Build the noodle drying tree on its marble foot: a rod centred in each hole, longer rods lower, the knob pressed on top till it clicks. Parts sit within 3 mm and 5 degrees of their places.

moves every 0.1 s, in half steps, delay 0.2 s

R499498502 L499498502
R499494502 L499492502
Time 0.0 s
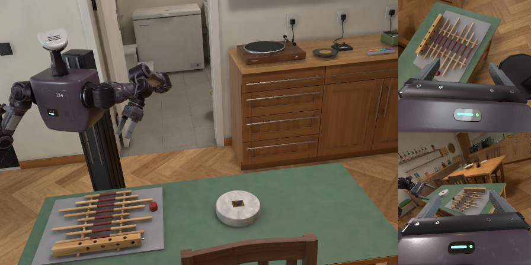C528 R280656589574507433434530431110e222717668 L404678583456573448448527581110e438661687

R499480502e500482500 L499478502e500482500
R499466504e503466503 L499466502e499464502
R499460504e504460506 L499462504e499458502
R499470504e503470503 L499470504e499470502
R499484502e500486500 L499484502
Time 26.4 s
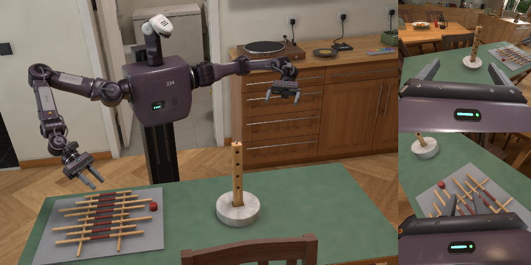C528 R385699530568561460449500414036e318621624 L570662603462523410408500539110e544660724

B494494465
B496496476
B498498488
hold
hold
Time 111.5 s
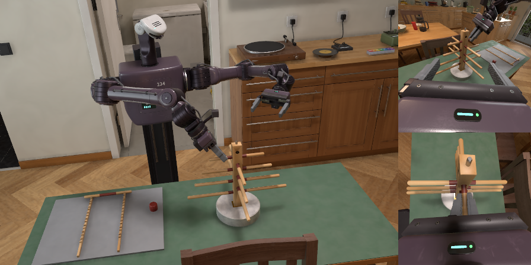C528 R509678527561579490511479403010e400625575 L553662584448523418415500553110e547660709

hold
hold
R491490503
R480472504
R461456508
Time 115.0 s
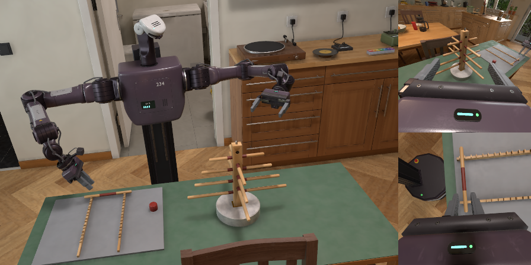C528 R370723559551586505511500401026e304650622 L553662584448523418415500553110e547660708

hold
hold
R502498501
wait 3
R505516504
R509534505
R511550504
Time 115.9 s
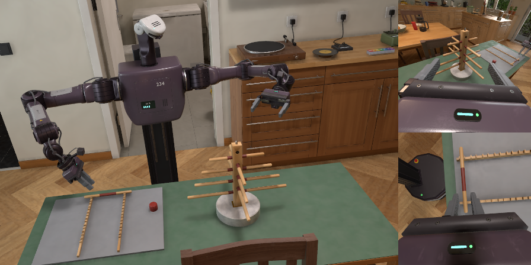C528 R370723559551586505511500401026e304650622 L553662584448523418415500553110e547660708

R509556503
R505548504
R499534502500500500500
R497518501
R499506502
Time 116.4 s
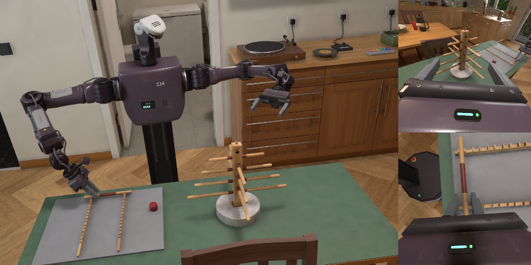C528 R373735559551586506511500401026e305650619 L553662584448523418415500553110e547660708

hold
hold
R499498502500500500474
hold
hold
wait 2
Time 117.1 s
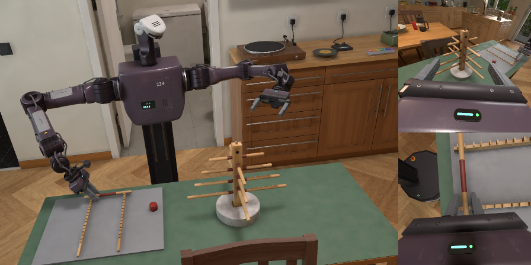C528 R373738560551586506511501401026e305650618 L553662584448523418415500553110e547660708

hold
R499496502
R499476502
R503452499
R519432494501502498500
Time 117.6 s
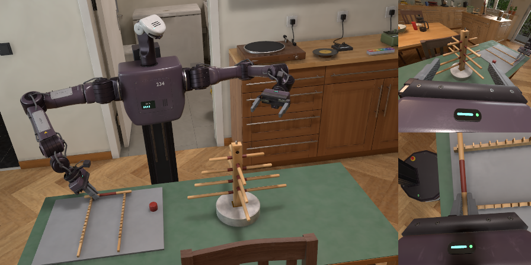C528 R373737560551586506511501401010e305650618 L553662584448523418415500553110e547660708

R542416489
R563410481503504499500
R578410475503506497500e522470453
R585412474503506497500e527460444
R585412474503506497500
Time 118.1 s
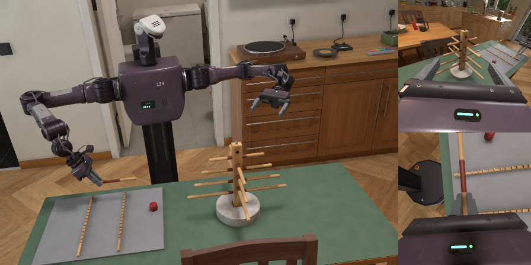C528 R384716556552585506508502400010e306648616 L553662584448523418415500553110e547660708

R584412475503506497500
R585410474503508497500
R585412474503508497500
R586414476504508495500
R592420484504510493500
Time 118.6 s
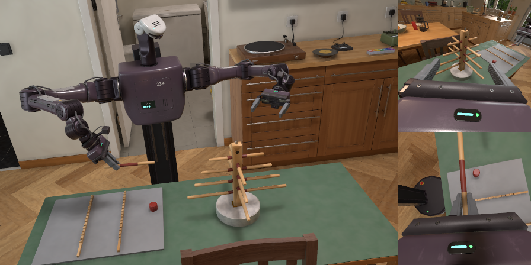C528 R407692548554584505502505400010e315637600 L553662584448523418415500553110e547660708

R599430493506514494500
R610452512510522491500e553476461
R616474526513528487500
R613492540515532486500
R613506548518534485500
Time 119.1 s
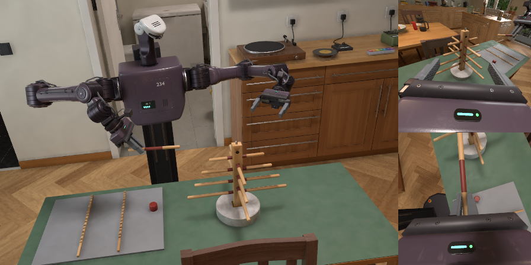C528 R436675546559580502487512402010e329628587 L553662584448523418415500553110e547660708

R611512554518538483500
R607510557520542484500e554510465
R605508558521546482500
R603506558521548482500
R594500553523548480500
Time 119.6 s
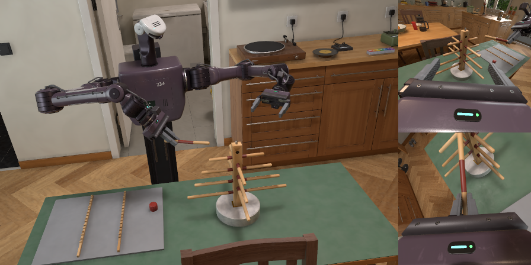C528 R467676559569572493457533416010e343631577 L553662584448523418415500553110e547660708

R587496548523548480500
R583492543523548480500e601492483
R582490538523548480500
R584484532523548480500
R583482524523548482500
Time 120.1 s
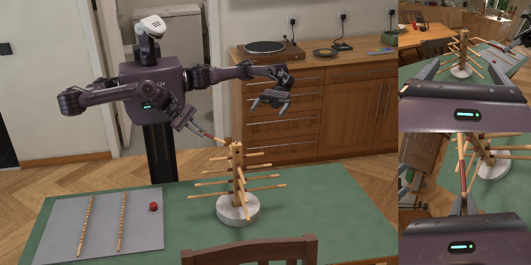C528 R493676572574563475434558452010e367631569 L553662584448523418415500553110e547660708

R578480512520544484500
R566482497518538485500
R541486478512524489500
R517492468506510496500
R501496477
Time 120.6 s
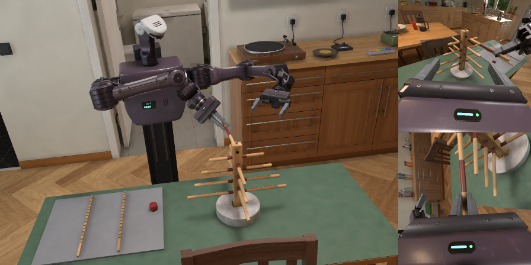C528 R515671575569558458433574491010e397629572 L554662584448523418415500553110e547660708

R498498493
hold
hold
hold
R496498501
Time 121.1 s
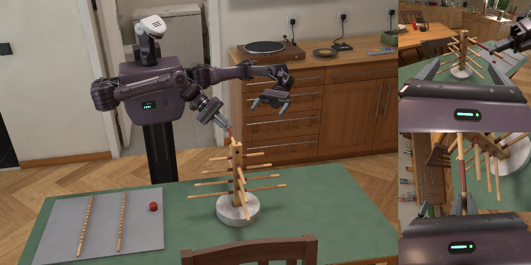C528 R516671571569558457433574494010e399629572 L553662584448523418415500553110e547660708

R494498500
R493498502
hold
hold
hold
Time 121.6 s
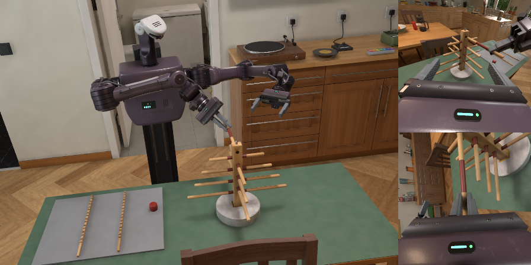C528 R516671571569558457433574494010e398629572 L553662584448523418415500553110e547660708

R498498499
R500498494498500499500
R501500492
R499500491
R499498491
R499498489e499492502
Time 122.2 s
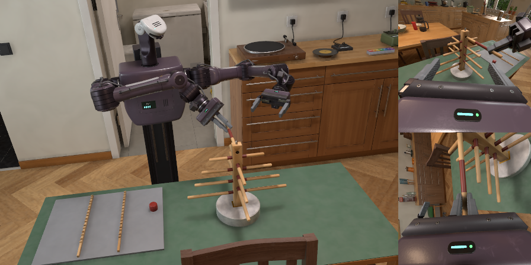C528 R516671569569558457433574493010e398629572 L553662584448523418415500553110e547660708

R499498489500502500500e501494503
R499498491
R497498495
hold
hold
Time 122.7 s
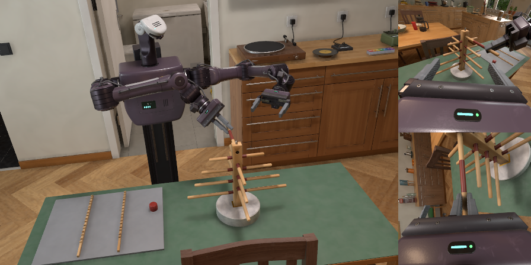C528 R517671566569558456433574494010e398629572 L553662584448523418415500553110e547660708

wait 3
R499498502
hold
hold
R498498493
R499498483
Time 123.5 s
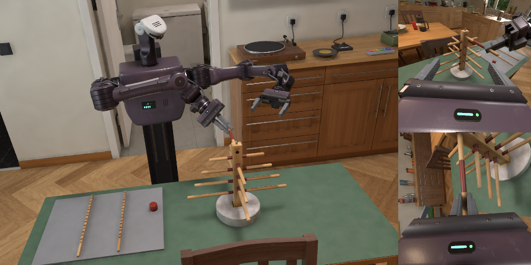C528 R517671566569558456433574494010e398629572 L553662584448523418415500553110e547660708

R500498475
R499498470
R501498471
R501498471
R501498471
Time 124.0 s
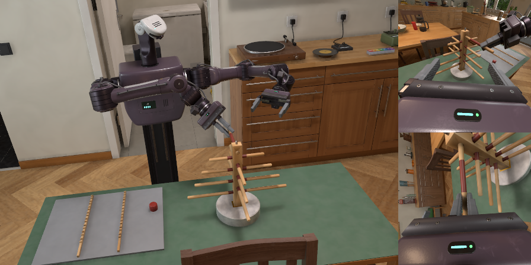C528 R517671559568558456433574494010e397630572 L553662584448523418415500553110e547660708

R501498471
R500498468
R500498468
R502498469
R501498471
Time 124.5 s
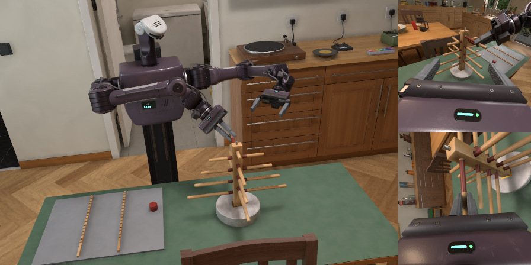C528 R518671551568558456433574494010e396631571 L553662584448523418415500553110e547660708

R501498471
R501498471
R500498475
R498498480
hold
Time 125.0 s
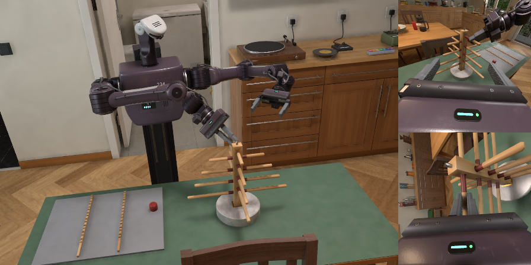C528 R519671542568558456433574494010e396632571 L553662584448523418415500553110e547660708

hold
R497498501
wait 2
R499498497
R498498493
hold
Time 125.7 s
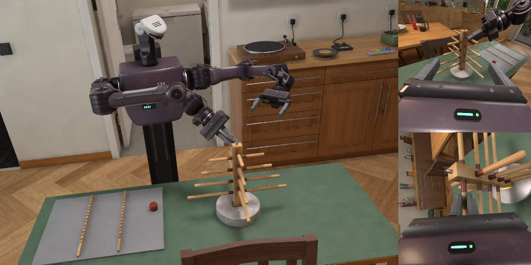C528 R520671540569558456433574494010e396632571 L553662584448523418415500553110e547660708

hold
R496498505
R497498509
hold
R496496505
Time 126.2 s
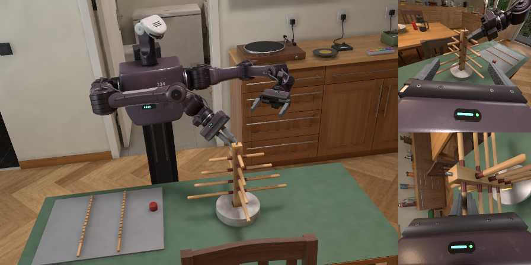C528 R520671539569558456433574494010e396633571 L553662584448523418415500553110e547660708

R497496503
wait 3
R497496501498500499540
hold
hold
R497496503
hold
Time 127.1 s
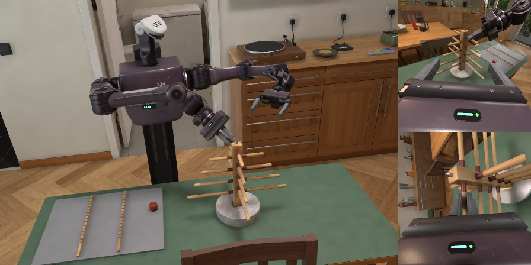C528 R520671540568558456433574494010e396632571 L553662584448523418415500553110e547660708

hold
hold
hold
R489490507
R476476515e485484499
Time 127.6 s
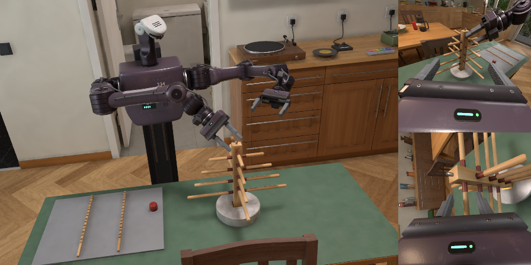C528 R520671540569558456433574494050e396632571 L553662584448523418415500553110e547660708

R453464522497498501500e467474497
R425462523493496508500
R402476516488492517500
R383496503483488526500
R374514493479488531500
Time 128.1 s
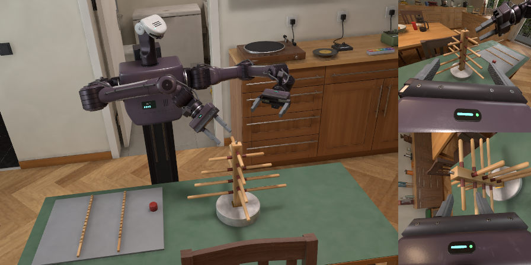C528 R507664544567559455430571489050e388628570 L553662584448523418415500553110e547660708

R373526489476486534500e418480511
R375540488475486536500
R381554490476486534500
R391570491479486531500
R404586491480488529500
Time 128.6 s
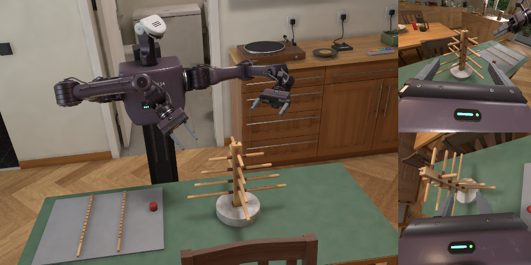C528 R474671542554567449416543468050e365623572 L553662584448523418415500553110e547660708

R417596491481490525500
R427602492484490524500e463532504
R432604496486492523500
R435600497485492518500
R438594496489494515500
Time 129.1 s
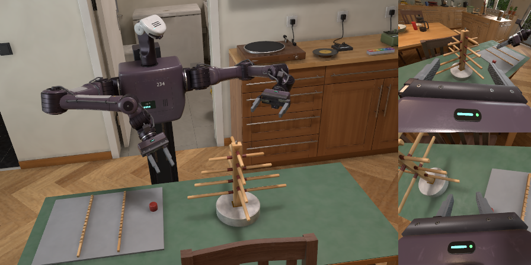C528 R451696540543570443413514453050e349630574 L553662584448523418415500553110e547660708

R441586495492496512500
R453568497494498506500e468528514
R465550499497498503500
R477528501
R489510501
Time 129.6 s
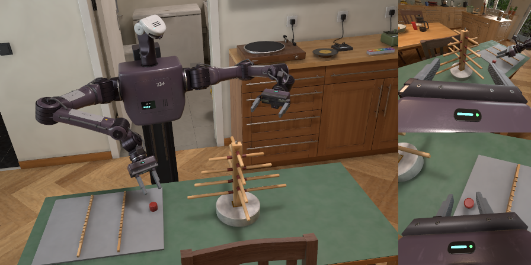C528 R436719538537569438414500449050e339641577 L553662584448523418415500553110e547660708

hold
hold
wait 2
R499516497
R502534494
R503550492
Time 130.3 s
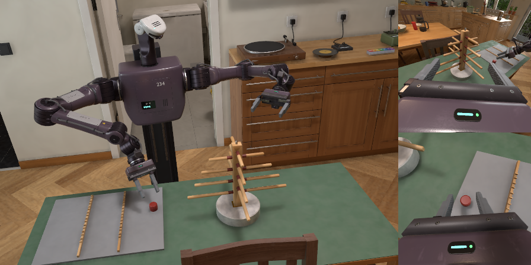C528 R434722538537569438415500448050e337643578 L553662584448523418415500553110e547660708

R503556492
R499548496
R498534499
R499518502501500498500
hold
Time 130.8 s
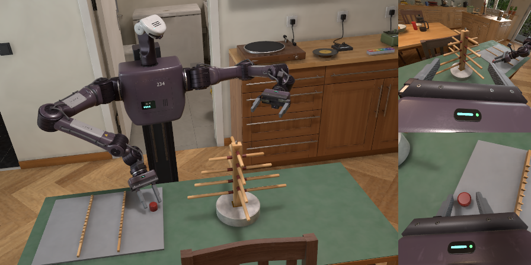C528 R435734536537570438414500448050e339649576 L553662584448523418415500553110e547660708

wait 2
R497498501500500500460
R497498501500500500460
R497498501500500500460
hold
R499498502500500500460
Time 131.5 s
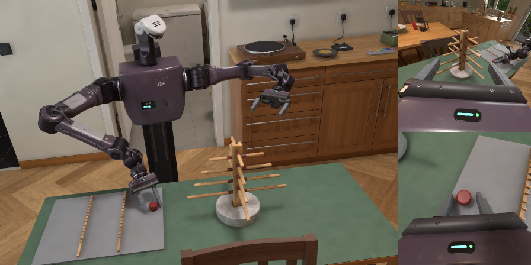C528 R435737536537570439414500448048e340650576 L553662584448523418415500553110e547660708

hold
R497488501
R497466501e497482503
R502438501e497470503
R508416501500498500500e497464503
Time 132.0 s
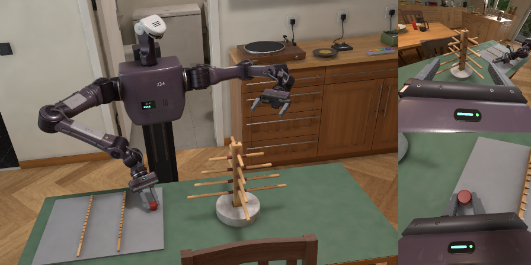C528 R435735536537570439414500448030e340650576 L553662584448523418415500553110e547660708

R522400499500494500500e506454500
R537390498500492500500e521448494
R552390496500490500500e535446491
R563394496500486500500
R567394495500486500500
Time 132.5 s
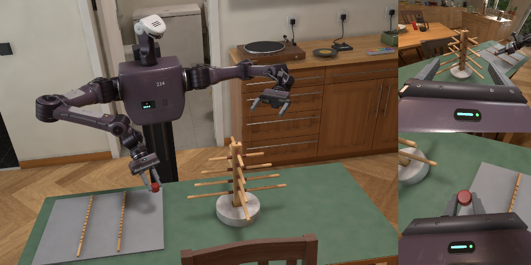C528 R442710536541569441417501444030e340639577 L553662584448523418415500553110e547660708

R566394497500486500500
R566394497500486500500
R566396497500484500500e549452499
R567396495498484499500e552452503
R567394495498486499500e553456505
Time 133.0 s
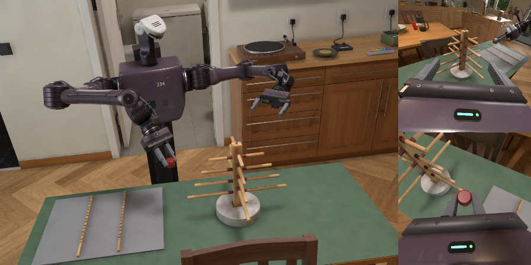C528 R461681534548570447425501433030e352625575 L553662584448523418415500553110e547660708

R571402496501486498500e561460506
R580410495501486498500
R593426493498486499500
R606446491498488499500
R615468490499490497500
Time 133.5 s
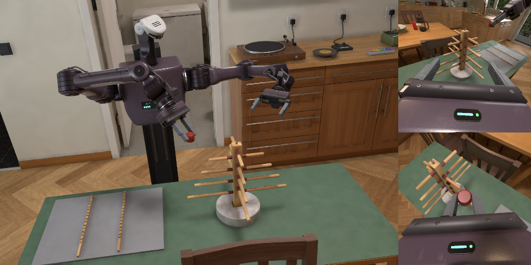C528 R482655532555570454435501424030e368613576 L553662584448523418415500553110e547660708

R617486491499490497500
R609502490498492499500
R592512491498494499500
R561522493
R528530497499498497500
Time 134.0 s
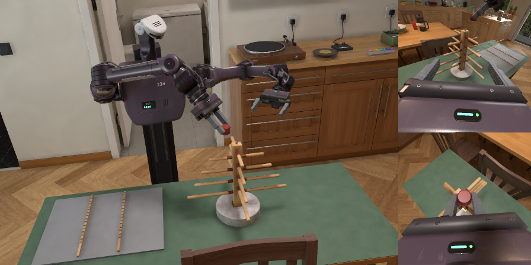C528 R513650529559570459443500418030e399612580 L553662584448523418415500553110e547660708

R504528499
hold
hold
hold
hold
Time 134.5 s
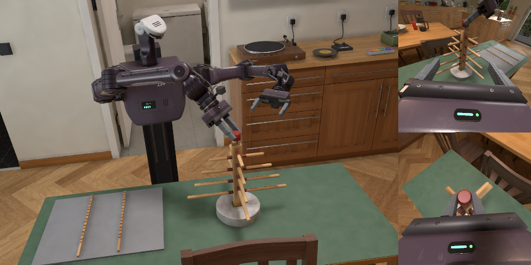C528 R520656528560569460444501417030e407616581 L553662584448523418415500553110e547660708

hold
R496500501
R496504501
R497508501
R497510501
